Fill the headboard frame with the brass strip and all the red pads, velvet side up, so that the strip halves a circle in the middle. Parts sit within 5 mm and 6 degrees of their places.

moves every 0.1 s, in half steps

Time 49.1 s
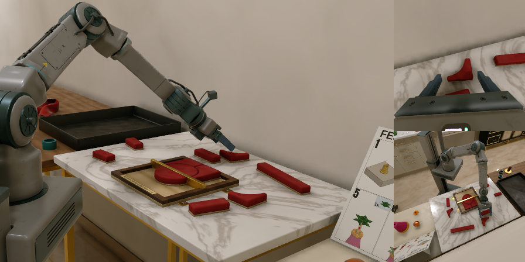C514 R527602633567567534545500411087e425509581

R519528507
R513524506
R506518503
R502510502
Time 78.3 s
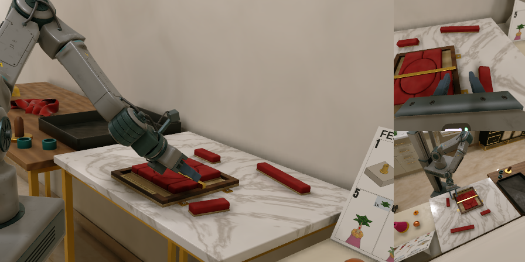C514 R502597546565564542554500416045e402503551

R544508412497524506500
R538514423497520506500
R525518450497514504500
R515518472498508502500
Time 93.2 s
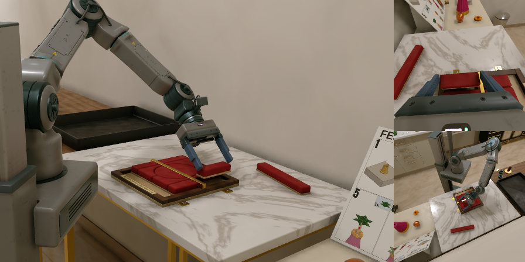C514 R516598571547567442422500437098e419505611

R496524499
R494520499
R494516499
R498514500
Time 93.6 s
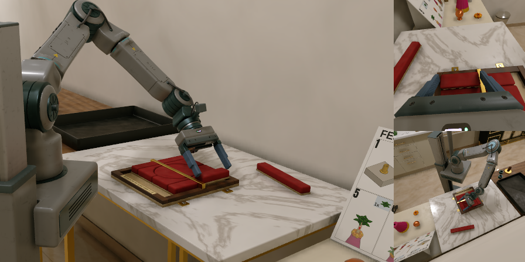C514 R515603571547567442422500437098e419508612

R500510500
R500506500500500500510
R500502500500500500508
hold
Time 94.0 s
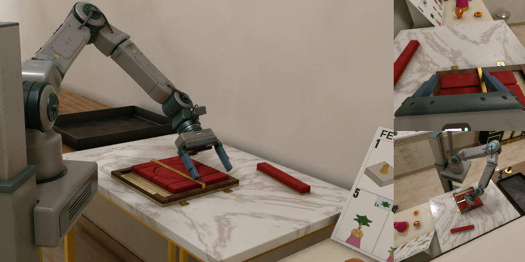C514 R515604571547567442422500437106e420509613

R500500500
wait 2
R502488500
R508476503500500500460
R529464511500504500460
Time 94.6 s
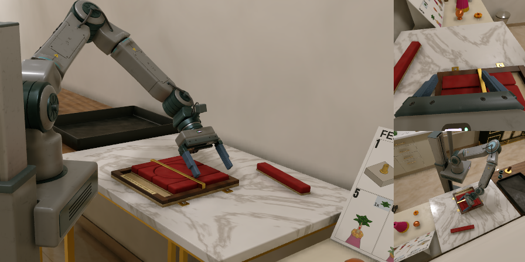C514 R516602571547567442422500437102e420508612

R553462519500506500460
R580476530500508500473
R593492536500512500500
R601502540500512500500e586552497
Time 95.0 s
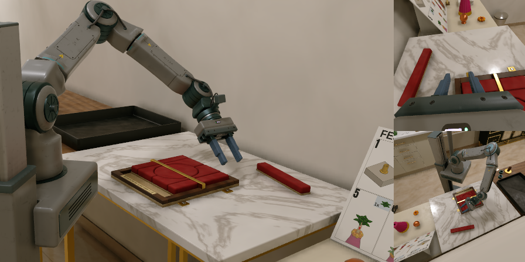C514 R530597577543567439418500443043e432509610

R603502540500512500500
R603502540500512500500
R601504538500510500500
R592514534500508500500
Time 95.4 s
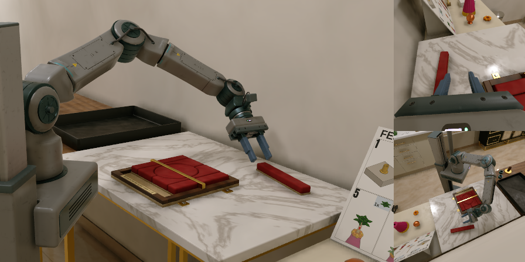C514 R552597585537567435413499450043e451522606

R576520529500508500500
R551522521
R530518513502502498500
R513508508
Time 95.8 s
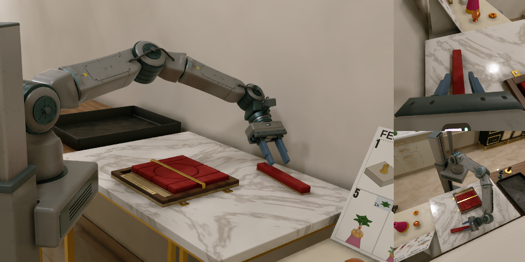C514 R563601589534567434411499454043e464535601

hold
R500500500500500500500
hold
hold
R506510491
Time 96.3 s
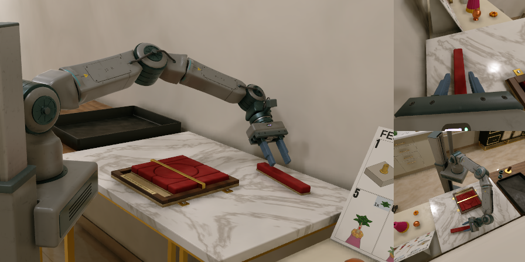C514 R564601590534567434411500454043e465535601

R509520483
R509526481
R506522489
R503516494
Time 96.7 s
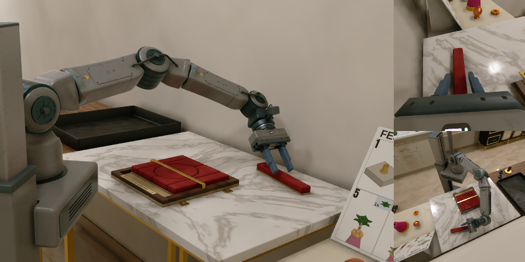C514 R566606587534567434411500454043e467538600

R503510496
hold
hold
R500500500500500500485
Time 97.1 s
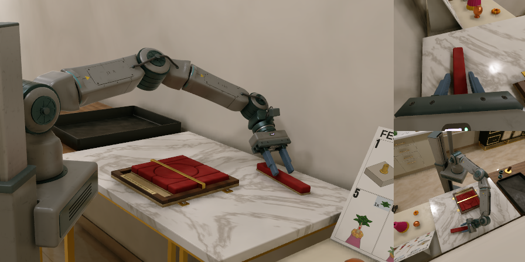C514 R566607586534567434411500454043e467539600

hold
hold
hold
R500498500
R500488500500500500496
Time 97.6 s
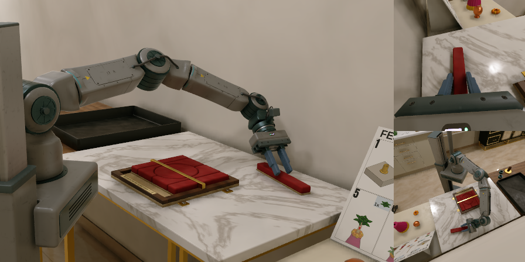C514 R566607586534567434411500454032e467539599

R498472500
R486448498
R470432495500498498500e456438521
R437440487500496498500
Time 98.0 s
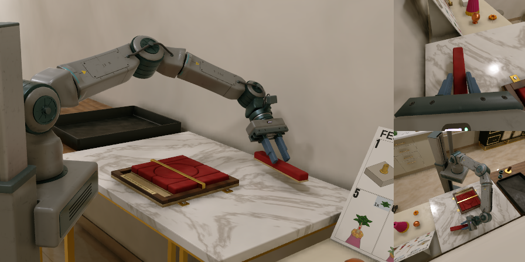C514 R562596585535567435412501453032e463530601

R408460480498494500500
R391480475498494500500
R387492474500494500500
R387498474500494502500e401444519
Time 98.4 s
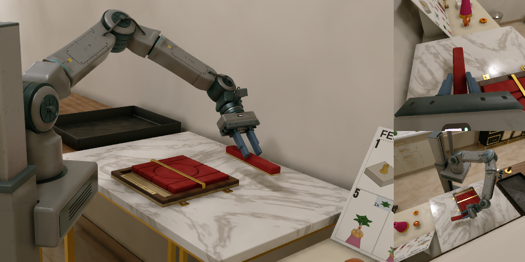C514 R539593580538567437414501449032e442514608

R387498472498494502500e404456516
R389500473498494500500e405460510
R389500475500496500500e406460504
R387498474500494500500e405462498
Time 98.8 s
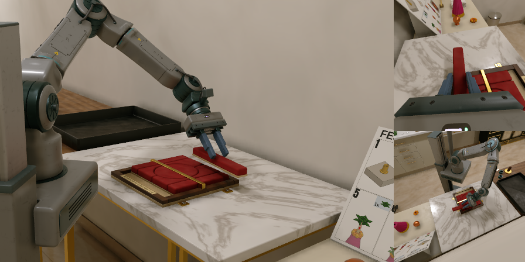C514 R516593575541567438417501445032e422504610

R387498474500494500500e404466492
R387500474500494502500e405472488
R389502475500494502500e405476484
R389506475498494500500e406480482
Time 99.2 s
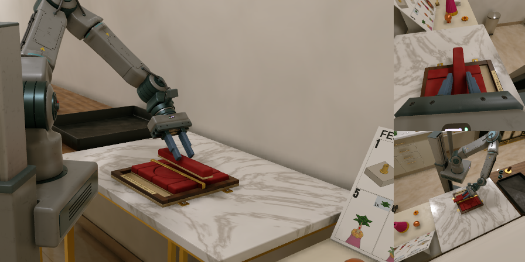C514 R492593570544567441420500440032e401498607

R391510475498494500500e408486480
R402514477500496500500
R418516480500496500500
R444516486
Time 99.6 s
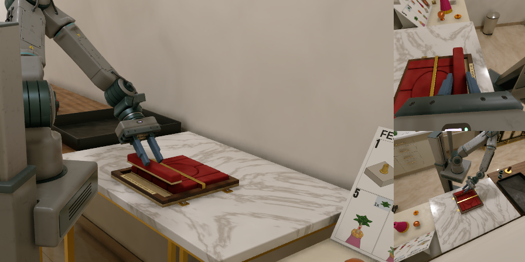C514 R473596565547567442422500437032e384496603

R467512492
R486506498500500502500
R496502499
hold
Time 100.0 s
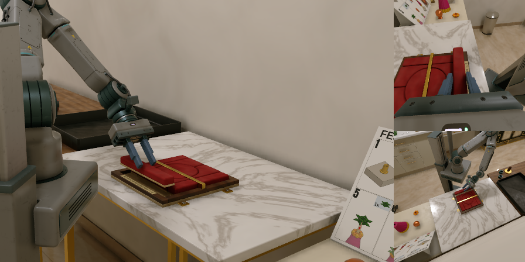C514 R470597564547567442422500437032e381496602

hold
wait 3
R500514500502500502500
R500526500504500503500
R502526500504500503500
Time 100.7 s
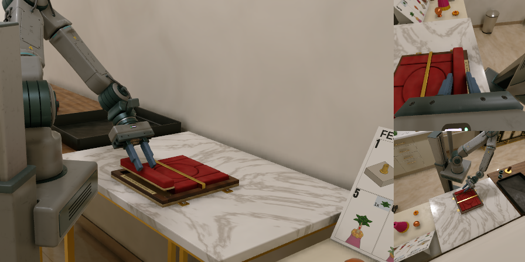C514 R470600564546568443422500437032e382497603

R502520502
R502512502
R502508500
R502504498
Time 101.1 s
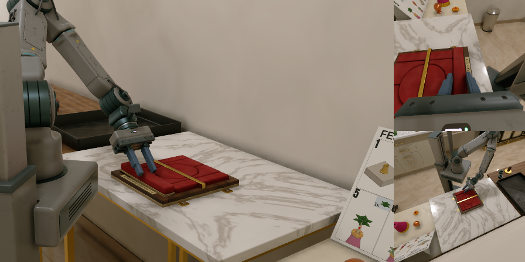C514 R470603565545569443422500437032e384498605

R503504496
R502504498
R500504500498500500500
R500504500
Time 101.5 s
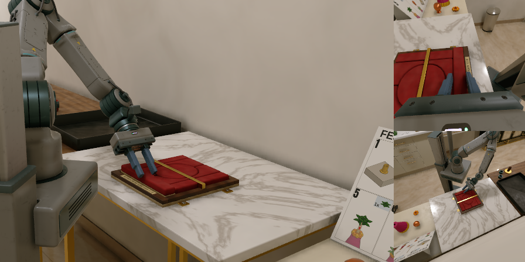C514 R471604564545568443422499437032e385499606

R500504500498500498510
R500502500500500498508
hold
hold
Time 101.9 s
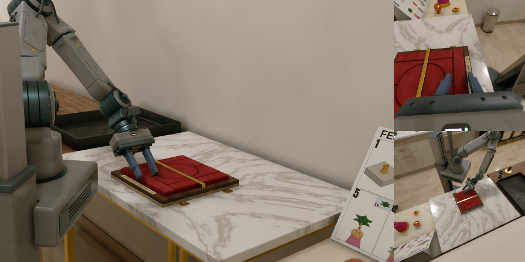C514 R471605564546568443422500437040e384500606

hold
hold
R500486500
R499470504500500500540
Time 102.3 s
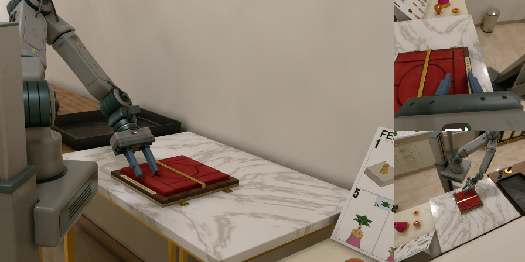C514 R471603564546568443422500437040e384500606

R495446515500500500540
R492430535500500500540e468452452
R485428566502500502540e464454449
R476436593502500502540
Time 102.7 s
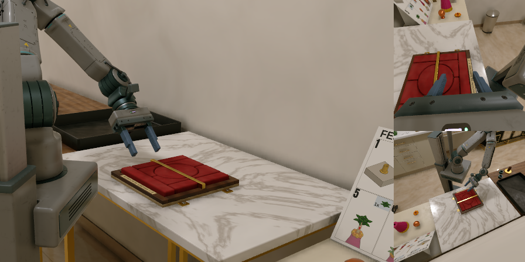C514 R468589574545569444422500437078e378490597

R473448611502500502540
R472458613502500500530
R473470607502500500500
R476478591502500502500e493510507
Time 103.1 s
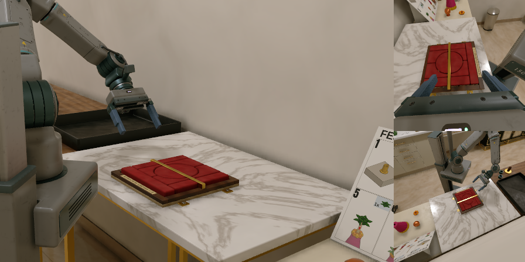C514 R462581597545570445422500437110e375487593

R485486566502500502500
R491492541
R495498517502500500500
hold
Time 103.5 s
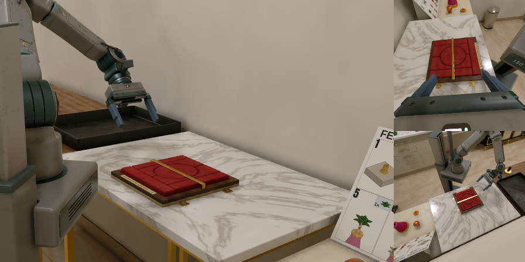C514 R460579604544571445422500437110e375489594

R500500500
hold
hold
hold
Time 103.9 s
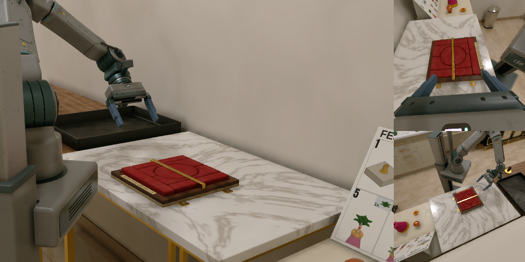C514 R460579604544571445422500437110e375489594

hold
hold
hold
hold
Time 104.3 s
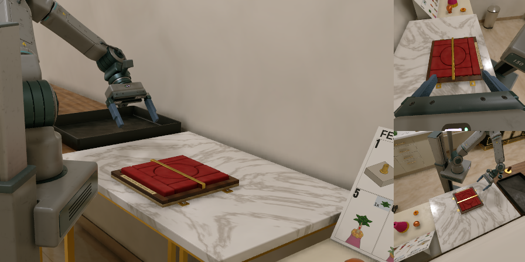C514 R460579604544571445422500437110e375489594

done
